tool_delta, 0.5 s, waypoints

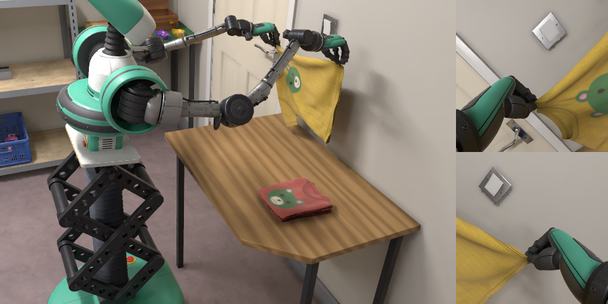R 414 595 1662, 49 84 23, 67 -53 52, 0, tips 13 45 124, 22 51 126, 2 52 127, -12 47 122, -28 49 109. L 237 670 2020, 55 79 27, -75 61 -25, 0, tips 14 -46 123, 22 -52 126, 3 -45 123, -13 -47 122, -28 -49 110. Base. Camera 1799, 3 51 86, 100 -5 0

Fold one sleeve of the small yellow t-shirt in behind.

R508465509501500500500t508540474i496474487m503486492r500500500l500501500 L505540502500500500500t508461474i496529486m502508495
